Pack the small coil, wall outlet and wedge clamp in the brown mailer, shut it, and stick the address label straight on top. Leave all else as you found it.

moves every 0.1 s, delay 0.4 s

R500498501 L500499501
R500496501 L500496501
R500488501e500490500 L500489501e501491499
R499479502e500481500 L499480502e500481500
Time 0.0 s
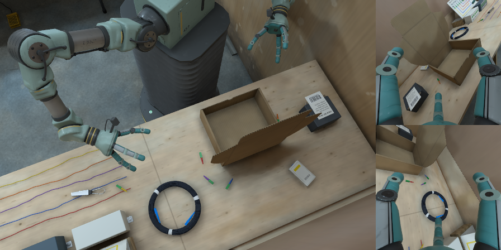C570 R461743312591533475479486403142t500418647i571541647m429541647e398664363 L583748416475521405404505527142t500582647i571459647m429459647e590770533

R499471502e500473500 L499472502e500473500
R499471502e500473499 L499471502e500472500
R500476501e499477497 L500476501e498475500
R500484501e499485497 L500484501e498483500
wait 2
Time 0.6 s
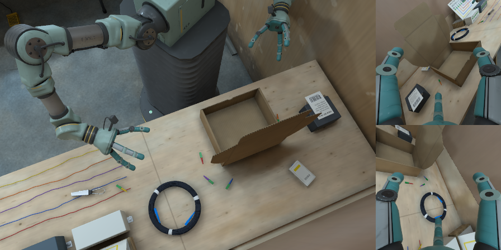C570 R461738312591533475479486403142t500418647i571541647m429541647e398659364 L583742416475521406404505527142t500582647i571459647m429459647e591765533

hold
hold
hold
hold
hold
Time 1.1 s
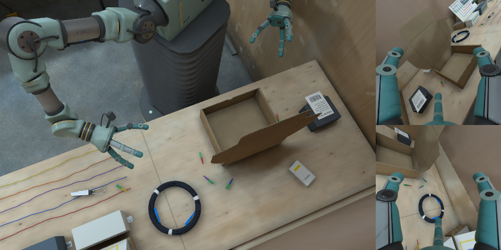C570 R461732312591533475479487403142t500418647i571541647m429541647e398653363 L583736416475521406404504527142t500582647i571459647m429459647e590758533

L498497501499500502500
L497494500499500505500e501500499
L495491499498501509500e502500498
L493487499498502512500e504499497
L492484498497502516500e503500497
L491480498496502520500e503500496
L490477498496503525500e503500496
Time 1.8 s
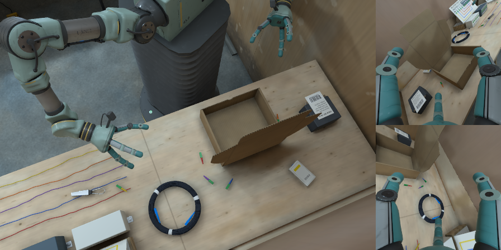C570 R461732312591533475479487403142t500418647i571541647m429541647e398653363 L583735416474519405404502527142t500582647i571459647m429459647e590758532

L489474498496504529500e504500495
L490470498496505532500e504500493
L491467498496505536500e505500493
L494465499497506539500e505500492
L496463500498508543500e505500492
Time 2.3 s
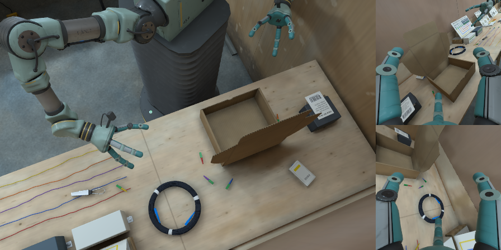C570 R461732312591533475479486403142t500418647i571541647m429541647e398653363 L580729415468509406407480530142t500582647i571459647m429459647e591758531

L500461500499509546500e505500491
L503461500499511550500e505500490
L507462500500512552500e506500490
L512464499501513555500e506500489
L517465498503515557500e507499489
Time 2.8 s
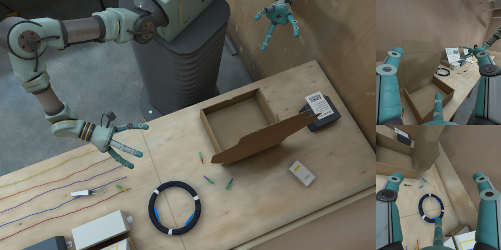C570 R461731312591533475479487403142t500418647i571541647m429541647e398653363 L576713414462483409438432539142t500582647i571459647m429459647e594757528

L522469497504516560500e507499488
L526474495504517561500e507499488
L529481493505518563500
L532488490506519564500
L533495487507519564500
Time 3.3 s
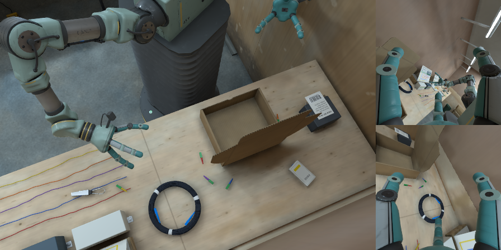C570 R461731312591533475479486403142t500418647i571541647m429541647e398653363 L581696413470457415514410541142t500582647i571459647m429459647e597756524

L532502484508519565500
L530509482508518565500
L527517480509518565500e508494488
L524524479510516565500e509493489
L519530479511515564500e510492490
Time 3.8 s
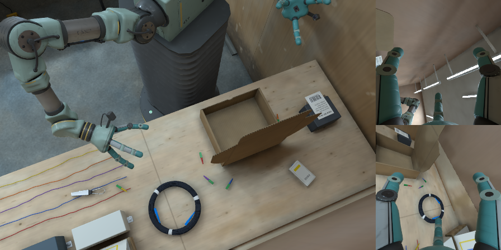C570 R461731312591533475479487403142t500418647i571541647m429541647e398653363 L593690409492447416585453522142t500582647i571459647m429459647e600755520

L513536479512513563500e509493489
L507540480512511561500e508493489
L502542483514509559500
L497544486515507556500
L491545489516506553500
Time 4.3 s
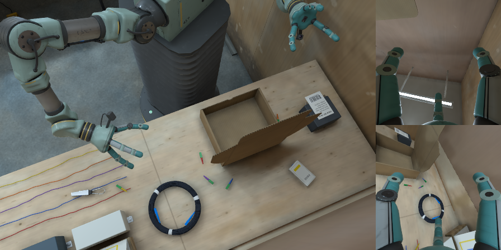C570 R461732312591533475479486403142t500418647i571541647m429541647e398653363 L606698399514464408589545497142t500582647i571459647m429459647e603753515

L486544492517504550500e508493490
L483542496518503547500e508491491
L481540500518501544500e508490492
L479537503518500541500e507492492
L478534506518499537500e506492492
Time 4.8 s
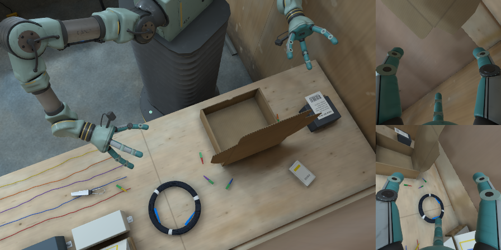C570 R461732312591533475479487403142t500418647i571541647m429541647e398653363 L606720390517504402515599506142t500582647i571459647m429459647e606751509

L478531508518498533500e506493492
L479527510518498529500e505493492
L479524510517498525500e505494493
L481520511516498522500e504494493
L483517511514498518500e503495493
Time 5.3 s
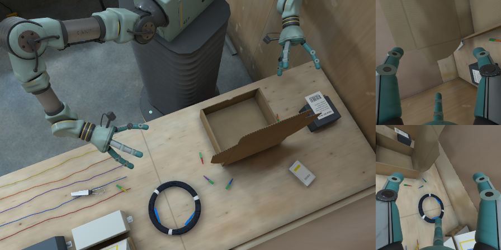C570 R461732312591533475479487403142t500418647i571541647m429541647e398653363 L597738390503537407455584532142t500582647i571459647m429459647e609747506

L486514511513498515500e503496495
L488510510510498512500e503496496
L490507509508498510500e502497496
L492505507506499508500
L495503505504499505500
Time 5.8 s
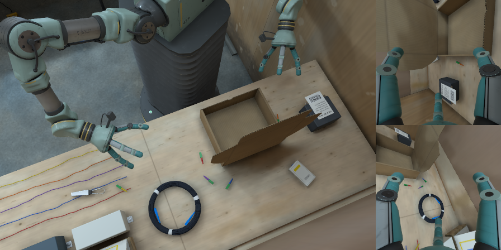C570 R461731312591533475479487403142t500418647i571541647m429541647e398653363 L589748394491556418431556546142t500582647i571459647m429459647e610746504

hold
L499500502
hold
hold
hold
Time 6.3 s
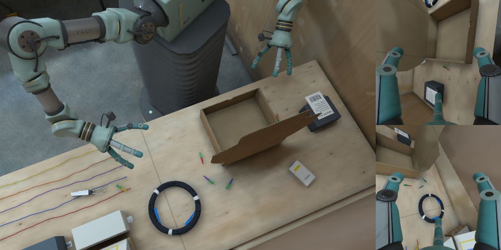C570 R461731312591533475479487403142t500418647i571541647m429541647e398653364 L585752397484564424423539550142t500582647i571459647m429459647e611744503

hold
L500498503
hold
hold
L500498502
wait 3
R500499501
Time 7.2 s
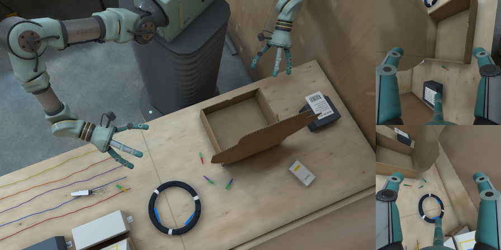C570 R461732312591533475479487403142t500418647i571541647m429541647e398653364 L584752398484564425422539550142t500582647i571459647m429459647e611744504

R501500500499500500500
R503503497498500501500
R506505495496499502500
R509508491494499504500
R512511488493498505500
R515513485492499505500e498516488
R518516483491498506500e497521486
R520517480489499506500
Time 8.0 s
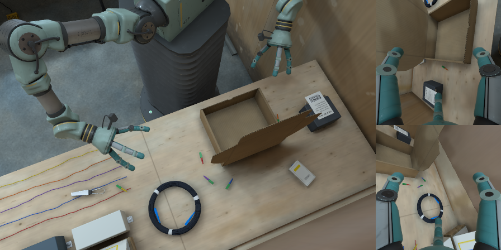C570 R462734310591533475480482404142t500418647i571541647m429541647e398655362 L584752398484564425422539550142t500582647i571459647m429459647e611744504

R523518477488499507500
R526518475487500508500
R528519473487500509500
R530518471486500509500
R532518471487501509500
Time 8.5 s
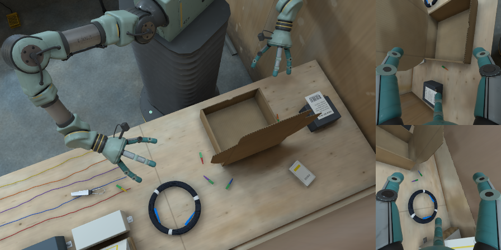C570 R470741301588537472484467407142t500418647i571541647m429541647e397663356 L584752398484564425422539550142t500582647i571459647m429459647e611744504

R533516470487501510500
R533515471488502510500
R533513471489502510500
R533512473490503510500
R532510475491503511500
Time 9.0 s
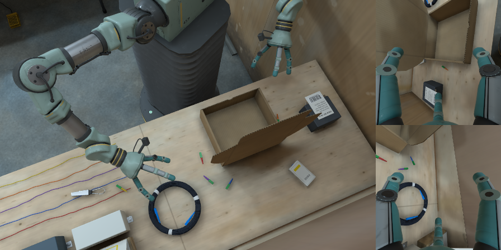C570 R482749289584542465489450414142t500418647i571541647m429541647e398674349 L584752398484564425422539550142t500582647i571459647m429459647e611744504

R531510478493503511500
R529509481495502512500
R526509485497501512500
R524508489499500511500
R522507493501499511500e522547490
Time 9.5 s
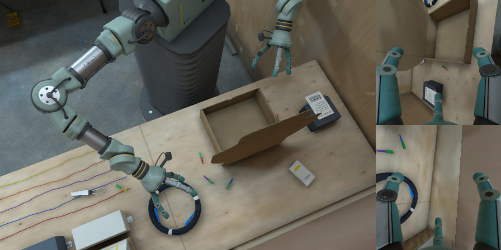C570 R497756276574549455497435424142t500418647i571541647m429541647e402695340 L584752398484564425422539550142t500582647i571459647m429459647e611744504

R520507497503498510500e524549492
R517506500505497508500e524549495
R514505504507496506500e525547497
R510504507509495504500e524545500
R507504510510494503500e525544502
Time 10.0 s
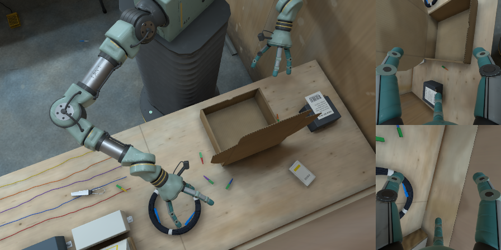C570 R508761270566561455508435424142t500418647i571541647m429541647e410715335 L584752398484564425422539550142t500582647i571459647m429459647e611744504

R503505512511494501500e525543504
R501505515511492500500e524541506
R498506517511491499500e523538508
R496506518510490498500e522535509
R494507517509490497500e520531509
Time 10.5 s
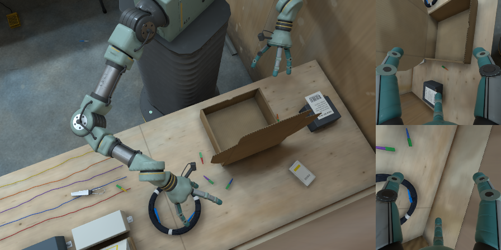C570 R512763273565570469518446418142t500418647i571541647m429541647e420733335 L584752398484564425422539550142t500582647i571459647m429459647e611744504

R493508517508490496500e519529510
R492508517506491496500e517526510
R492507516505491496500e516523510
R492506515504492496500e514519509
R493506513503493496500e513516507
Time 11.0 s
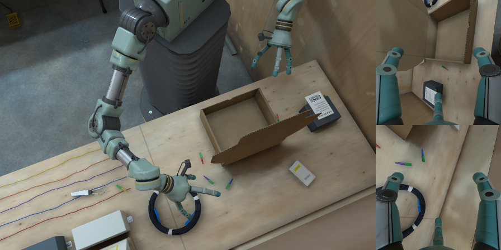C570 R511767280570570489528458414142t500418647i571541647m429541647e428748339 L584752398484564425422539550142t500582647i571459647m429459647e611744504

R494506511503494497500e511513506
R495505509502495497500e509511505
R496503508501496498500e507508503
R497501506e505505502
hold
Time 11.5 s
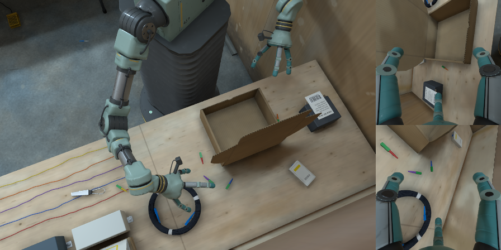C570 R508770286575566501535461415142t500418647i571541647m429541647e432756343 L584752398484564425422539550142t500582647i571459647m429459647e611744504

R499499502
hold
hold
hold
hold
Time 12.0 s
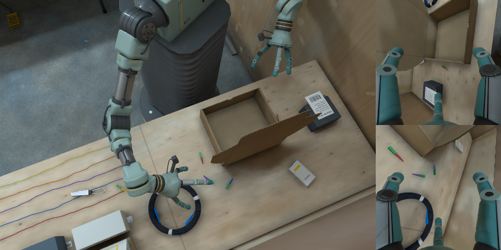C570 R507772288576565505538461416142t500418647i571541647m429541647e434759345 L584752398484564425422539550142t500582647i571459647m429459647e611744504

hold
R500497502
R500496503
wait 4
Rt500495498i504503498m496503498
Rt500486492i513507493m487507493
Rt500478485i520511486m480511486
Rt500478483i520512484m480512484
Ri514508487m486508487
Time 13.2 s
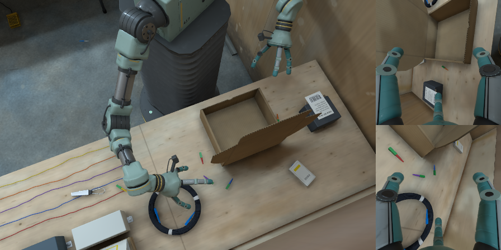C570 R507771288576565505538462416142t500417646i571541646m429541646e434759345 L584752398484564425422539550142t500582647i571459647m429459647e611744504

hold
hold
hold
R491501499500504499500t500504503i498499501m502499501
R482503497500507499500t500504502i495497504m505497504
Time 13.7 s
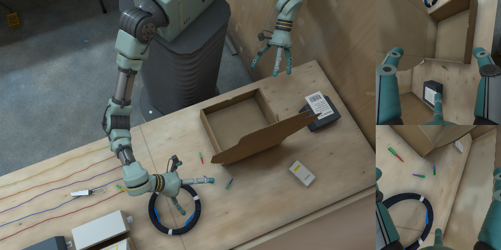C570 R507771288576565505538462416142t500392628i593554630m407554630e434759345 L584752398484564425422539550142t500582647i571459647m429459647e611744504

R474506494500511499500t500503502i497498502m503498502
R472506494500512500500t500506505i495497503m505497503
R471507493500513500500t500510508e490510515
R472507493500513500500t500511509i493496505m507496505
R472507493500513499500t500510508i496498504m504498504
R472506493500513499500i493496506m507496506
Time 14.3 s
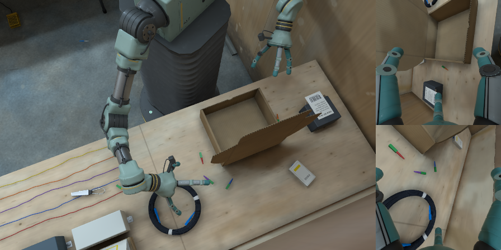C570 R502772287577564500532461414142t500395630i589551633m411551633e431760347 L585752398484564425422539550142t500582647i571459647m429459647e611744504

R472506494500513499500t500501500i496498503m504498503
R472506494500513500500t500508503i488493506m512493506
R472507493500513500500t500502501i497498502m503498502e496509513
R472507493500513500500t500509506i492495506m508495506e498509513
R474506493500512500500t500506504i495497504m505497504e500509512
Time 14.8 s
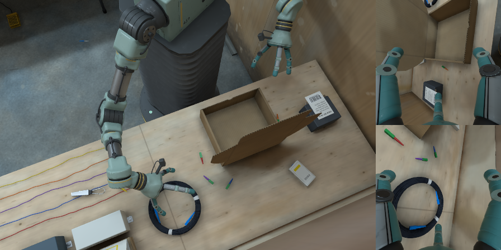C570 R489776282576563484512461409142t500408641i581547639m419547639e425765356 L584752398484564425422539550142t500582647i571459647m429459647e611744504

R476505494500511500500t500508504i492496504m508496504
R484503497t500502500
Rt500513504i481489506m519489506
R498498501499501500500t500501500i499499500m501499500
R500498501t500501500
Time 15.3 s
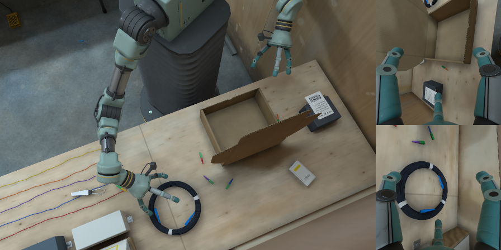C570 R477780279572563470495462408142t500417646i572541646m428541646e423769361 L584752398484564425422539550142t500582647i571459647m429459647e611744504

Rt500504501i496497501m504498501
R502499500t500499499i504502498m496502498
R510504497t500498499
R520511492
R532520486i503502499m497502499
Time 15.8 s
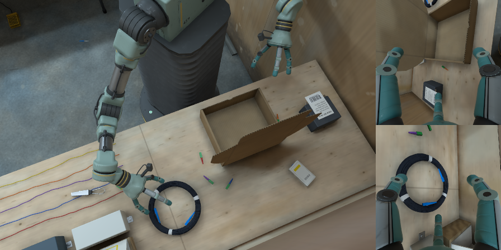C570 R474781278570563466490461408136t500423647i565537648m435537648e423769362 L584752398484564425422539550142t500582647i571459647m429459647e611744504

R537527483
R536529484e540507489
R530527487e536506492
R521522491e528505495
R514517494t500496500i503502500m497502500
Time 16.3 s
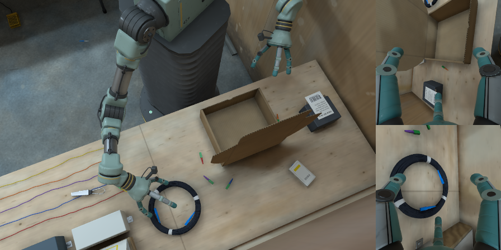C570 R481786274570563466491461408140t500422647i568539647m432539647e431771359 L584752398484564425422539550142t500582647i571459647m429459647e611744504

R508510497i504502500
R506505499
R505501499t500491495i508505495m492505495
R504499499t500482489i514509489m485509488
R503499499t500482487i515509488m480511484
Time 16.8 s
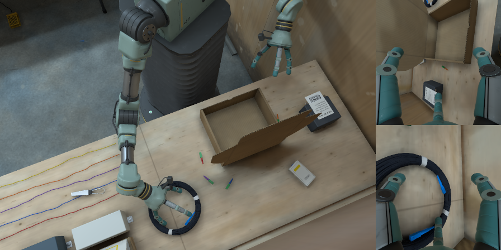C570 R491796269570563466491461408142t500421647i569539647m431540647e441773357 L585752398484564425422539550142t500582647i571459647m429459647e611744504

Rt500482487m479513483
Rt500481486m477516481
Rt500480486m475519479
Rt500477484m473521477
Rt500476483m471523474
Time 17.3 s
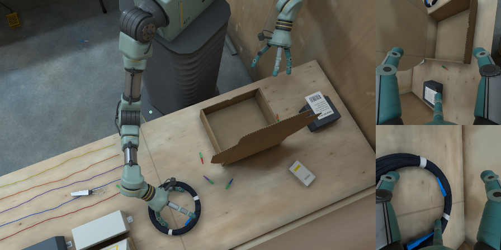C570 R494797268570563466491461408142t500412642i582548639m426540644e443773356 L584752398484564425422539549142t500582647i571459647m429459647e611744504

Rt500475483m469525472
Rt500474482m468528467
Rt500473482m467530461 L499499500501500500500
Rm467532459
Rt500472481m469532460
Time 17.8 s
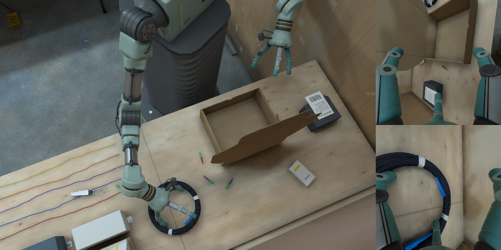C570 R494797267570563465491459409142t500410638i588551634m423536644e443773356 L584752398484564425422539549142t500582647i571459647m429459647e611744504

Rt500471480m470532462
Rt500470479m472532463
Rt500470478m473531464
R499498502t500469476m474532465
R500487502m475532466
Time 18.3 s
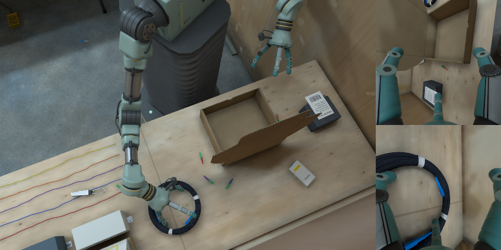C570 R494797268569563465491459409142t500410639i588551634m424535646e443773357 L584752398484564425422538550142t500582647i571459647m429459647e611744503

R501476508503498498500t500469475m477532467
R500465520502496498500t500469474m478533467
R500463536501493499500t500469474m479533468e479500508
R501466550500491500500t500470474m480533468e475504517
R504471558500490500500m480535468e474505520
R506475562500489500500m479536467e472504522
